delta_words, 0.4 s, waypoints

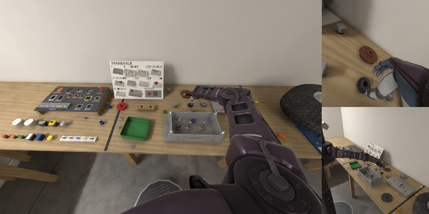R 240 611 575, 0 100 0, 29 0 96, 43, tips 12 12 105, 20 67 105, 5 67 106, -9 34 55, -18 33 50. Base. Head -20 50. Camera 671, 0 77 64, 100 0 0

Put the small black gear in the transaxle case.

R down 36 tipaway 0 close 1t500500500i500500500m500500500r500500500l500500499 B500500500
